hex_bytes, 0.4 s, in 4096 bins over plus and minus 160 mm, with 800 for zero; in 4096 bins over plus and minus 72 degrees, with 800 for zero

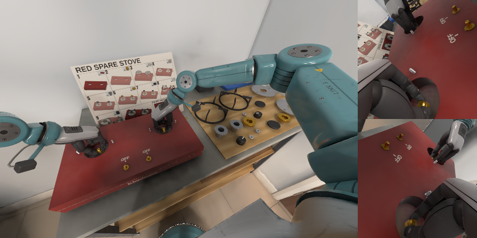R -65 392 325, 0 100 0, -96 0 -29, 1, tips 15 35 124, 17 59 125, 7 44 64. L -295 392 225, 0 100 -1, -70 -1 -71, 1, tips 16 -35 124, 17 -58 126, 7 -44 64. Base. Head -23 46. Camera 1272, 0 72 70, 100 0 0

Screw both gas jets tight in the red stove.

8077EF80D80B802AB8FFF80080080080080080080180D7F98057FA7FF8067F7A9EFFF8008008008008008008007F37F7800800800800800
